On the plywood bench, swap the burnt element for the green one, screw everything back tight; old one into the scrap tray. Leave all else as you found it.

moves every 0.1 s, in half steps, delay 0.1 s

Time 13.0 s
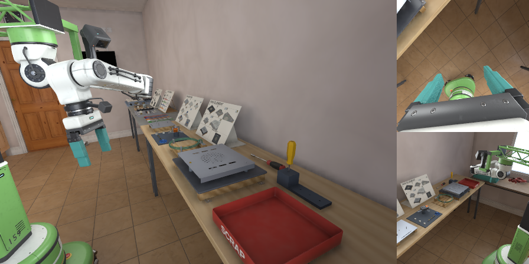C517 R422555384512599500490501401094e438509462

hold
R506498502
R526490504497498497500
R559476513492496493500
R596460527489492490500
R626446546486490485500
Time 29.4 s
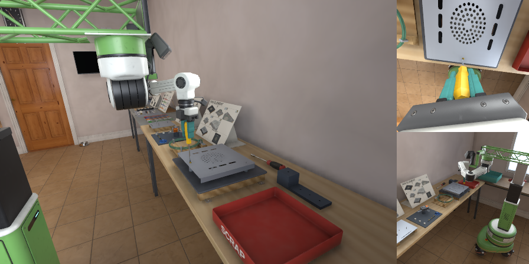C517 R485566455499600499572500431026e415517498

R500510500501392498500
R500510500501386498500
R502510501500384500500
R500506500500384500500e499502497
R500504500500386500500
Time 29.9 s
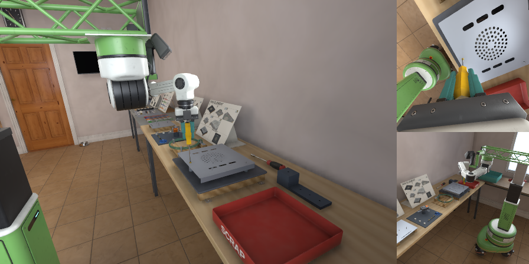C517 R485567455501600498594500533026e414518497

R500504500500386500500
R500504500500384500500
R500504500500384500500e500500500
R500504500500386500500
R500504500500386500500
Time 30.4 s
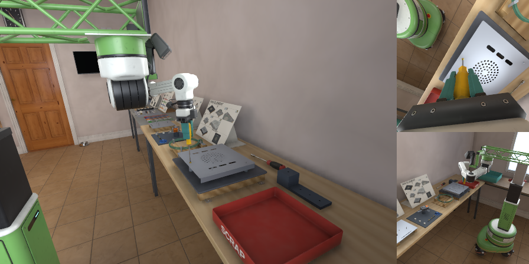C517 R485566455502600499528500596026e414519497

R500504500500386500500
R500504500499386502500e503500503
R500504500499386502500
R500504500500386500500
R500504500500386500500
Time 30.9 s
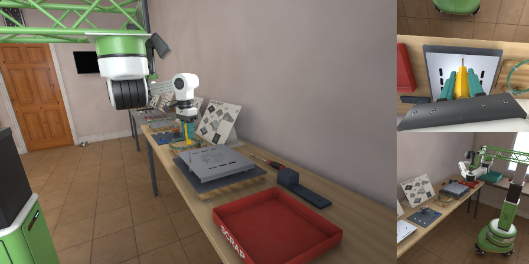C517 R485566455501600501431500572026e415518497

R500504500500384500500e506502502
R500504500500384500500
R500504500500386500500
R500504500500386500500e506504500
R500504500500386500500
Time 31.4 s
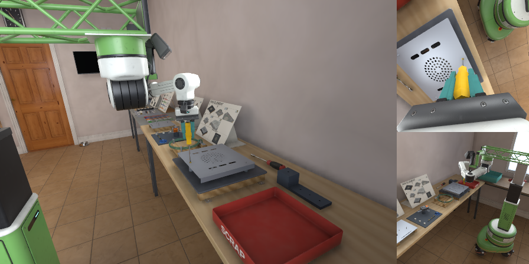C517 R485566455500600501403500476026e416519498

R500504500500392500500
R500504500500432500500
R500504500500474500500
hold
hold
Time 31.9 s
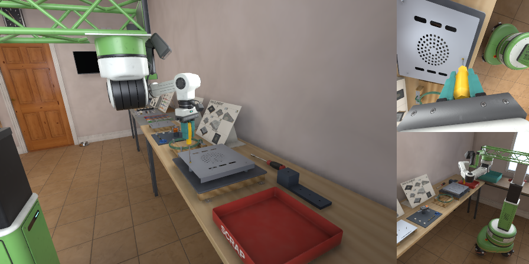C517 R485566455499600501435500424026e417520498

R500496500500516500500
R500490500500536500500e502488501
R500490500500570500500e502486501
R500494500500602500500e500494500
R501498498500616500500
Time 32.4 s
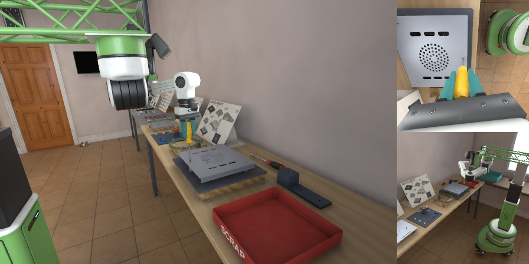C517 R485565455499600501407500463026e417519498

R501500498500618500500
R500500500500618500500e492500499
R498500499500618500500
R498500499500618500500
R500500500500620500500
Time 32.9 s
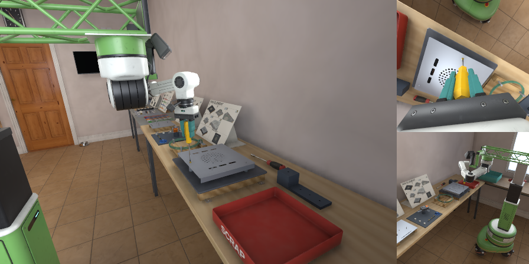C517 R485565455501600501424500565026e415520498

R500498500500620500500e494486500
R501498498502618501500e495476503
R500500500502618501500
R500500500500620500500
R498500499500618500500e496502499
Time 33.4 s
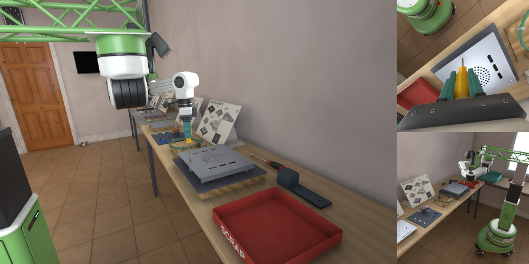C517 R485565455501600500513500599026e415517498

R498498499500618500500
R500500500500620500500
R500500500500620500500e504500499
R500500500500618500500
R500498500500618500500
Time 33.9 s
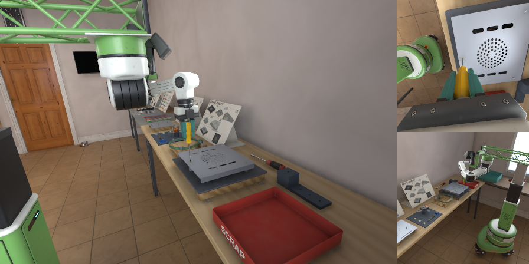C517 R485565455500600499594500533026e415518497

R500500500500620500500e504500501
R500500500500620500500
R500498500500618500500
R500498500500618500500e504500501
R500500500500618500500
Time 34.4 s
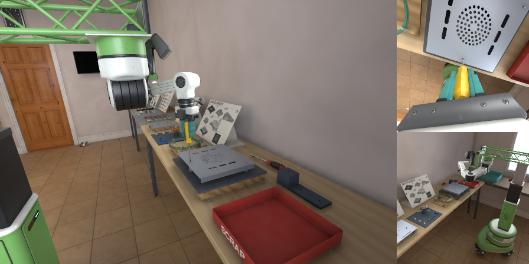C517 R485565455499600499565500424026e416519498

R500502500500610500500
R500506500500564500500
R500508500500508500500
R500506500500448500500e494502500
R500504500500404500500e494490500
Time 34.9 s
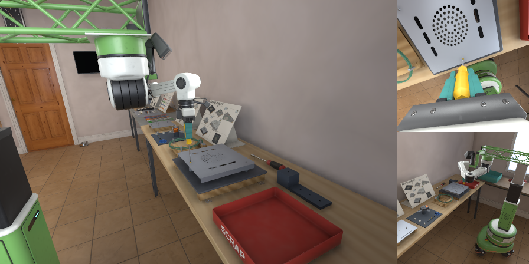C517 R485566455499600500528500404026e416520498

R500504500500382500500e489482501
R500504500500378500500
R500504500500376500500
R500504500500376500500e497498497
R500504500502378501500
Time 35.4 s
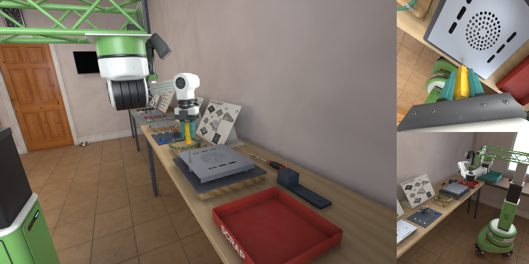C517 R485566455500600498599500489026e414517497

R501504498502378501500
R500504500500378500500
R500504500500378500500
R500504500500376500500e498500499
R500504500500376500500
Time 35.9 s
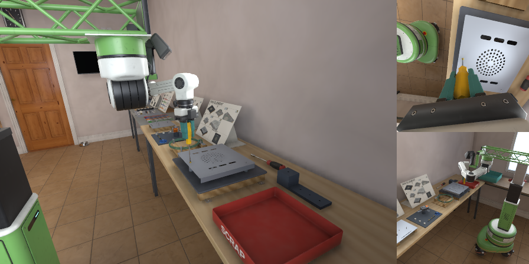C517 R485566455501600499554500584026e414518497

R500504500500378500500
R500504500500378500500
R500504500500376500500e506498500
R500504500500376500500
R500504500500378500500
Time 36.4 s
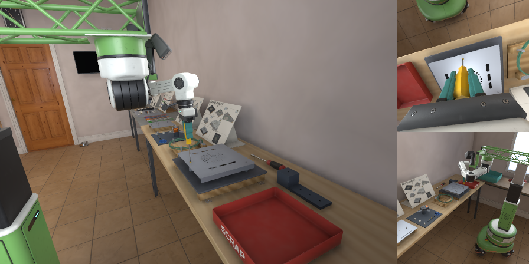C517 R485566455502600501447500585026e414517498

R500504500500378500500
R500504500500378500500e508500501
R500504500500378500500
R500504500500378500500
R500504500500376500500e506502500
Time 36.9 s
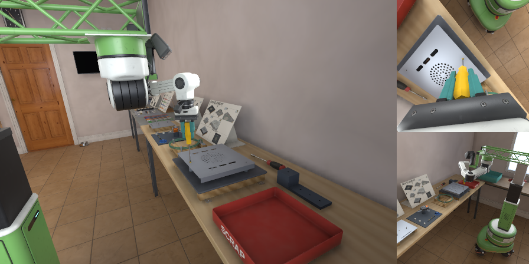C517 R485566455500600501400500502026e416518498

R500504500500376500500
R500504500500386500500
R500504500500428500500
R500504500500472500500
hold
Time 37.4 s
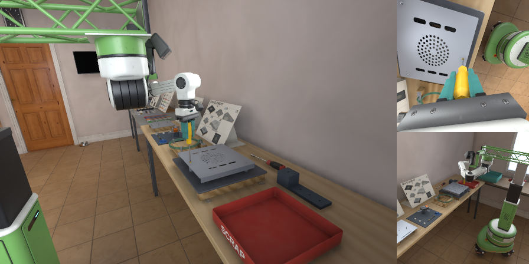C517 R485566455499600501434500425026e417518498

hold
R500496500500514500500e500508500
R500490500500534500500
R501490498501570498500
R499494497500602500500
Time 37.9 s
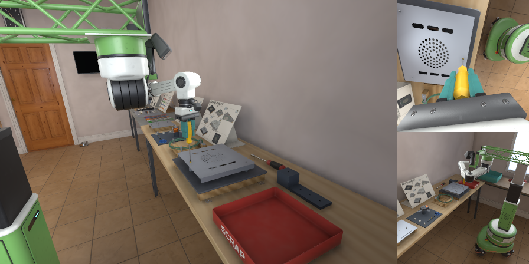C517 R485565455500600501417500445026e417519498

R498498499500616500500
R500500500500618500500
R500500500500618500500e496498499
R500500500502618501500e493478502
R500500500502618501500
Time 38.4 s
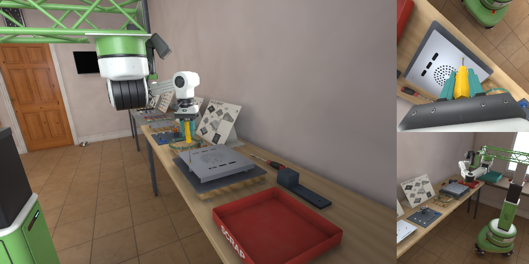C517 R485565455501600501407500538026e416520498

R501500498500618500500e496494499
R500500500500620500500
R498498499500620500500
R498500499500618500500
R500500500500618500500e501498498
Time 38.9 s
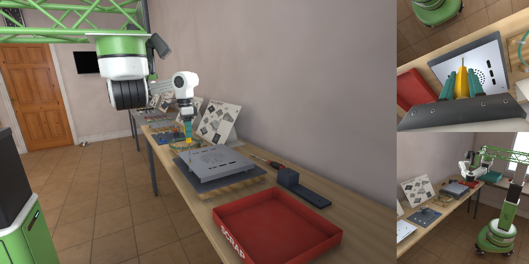C517 R485565455502600500491500600026e415519497

R500500500502620501500
R500498500502620501500
R500498500500618500500
R500500500500618500500e500492500
R498500499500620500500e500480500
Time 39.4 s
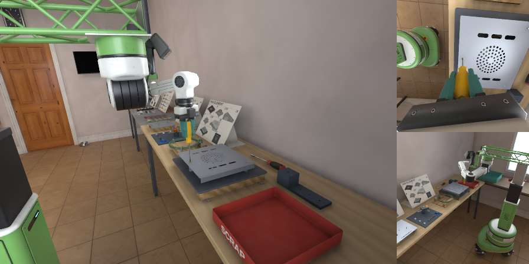C517 R485565455501600499585500553026e415520497

R498500499500620500500
R500500500500618500500e499498502
R502500501500618500500
R500498500500618500500
R500498500500618500500e504500501
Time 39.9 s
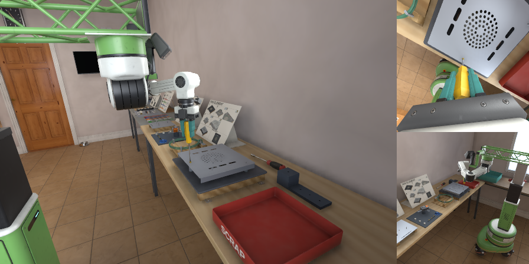C517 R485565455499600499586500449026e415517498

R500500500500620500500
R500502500500610500500
R500506500500564500500
R500508500500508500500
R500506500500448500500e501500498
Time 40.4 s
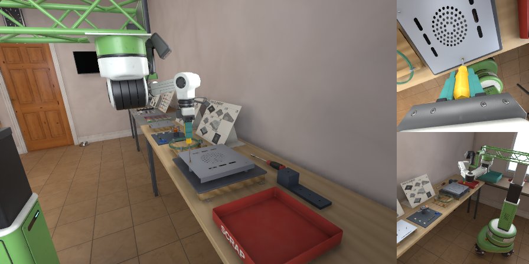C517 R485566455499600500521500402026e416519498

R500504500500402500500
R500504500500382500500
R500504500500378500500e494500498
R500504500500376500500
R500504500500376500500
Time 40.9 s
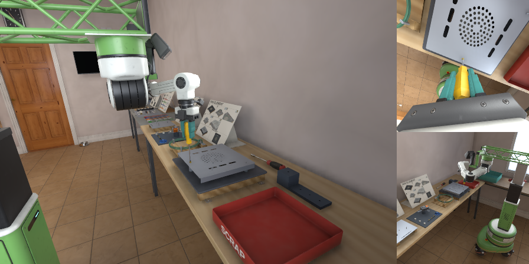C517 R485566455499600498590500456026e415519498

R500504500500378500500e494488498
R500504500500378500500
R501504498502376501500e497488501
R501504498502376501500
R500504500500378500500
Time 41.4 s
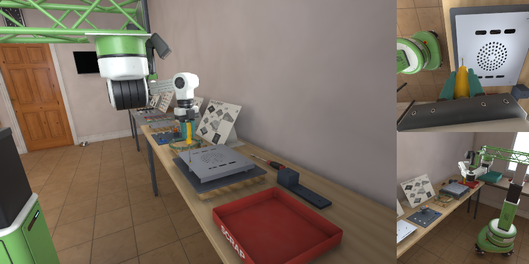C517 R485566455501600499578500562026e414517497

R500504500500378500500e500522500
R500504500500376500500
R500504500500376500500
R500504500500378500500e501500503
R500504500500378500500
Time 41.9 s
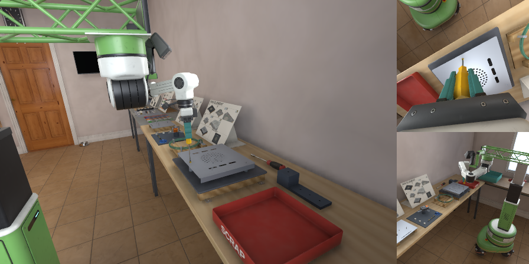C517 R485566455502600500479500598026e414519497

R500504500500376500500
R500504500500376500500
R500504500500378500500e508500501
R500504500500378500500
R500504500500376500500
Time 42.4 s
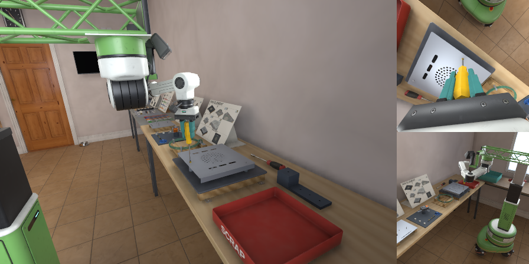C517 R485566455500600502403500524026e416519498

R500504500500376500500e504500501
R500504500500378500500
R500504500500386500500
R500504500500426500500
hold
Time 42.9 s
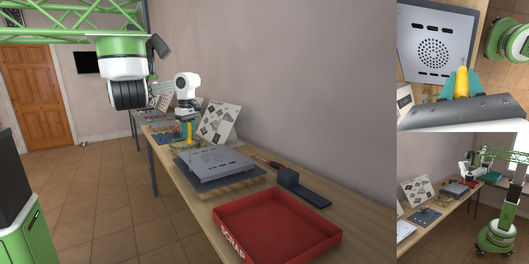C517 R485566455499600501431500428026e417519498

hold
R500504500500498500500
hold
R500502500500500500500
R500496500500514500500
R500490500500534500500
R500490500500570500500
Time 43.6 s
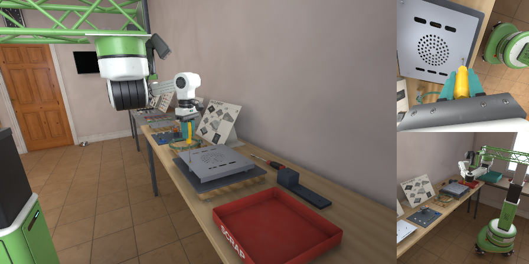C517 R485566455499600501432500427026e417520498

R501492498501600498500e498494499
R501498498500616500500e496496501
R498500499500618500500
R500500500500618500500
R500500500500618500500
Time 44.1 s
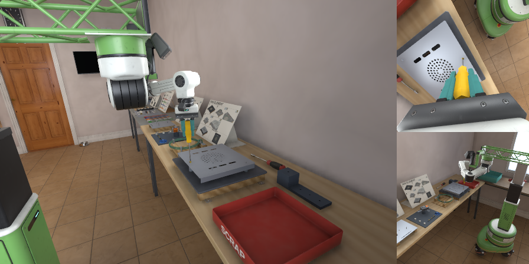C517 R485564455500600501400500506026e416519498

R500500500502620501500e496498501
R500500500502620501500e493482502
R499498497500618500500e496480499
R498500499500618500500
R500500500500620500500
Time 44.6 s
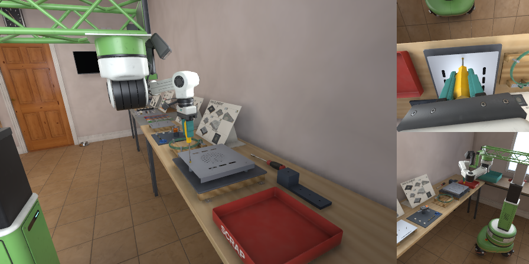C517 R485564455501600501459500591026e415518498

R500500500500620500500e496502499
R500500500500618500500
R498500499500618500500
R501498498500620500500
R500498500502620501500e506498502
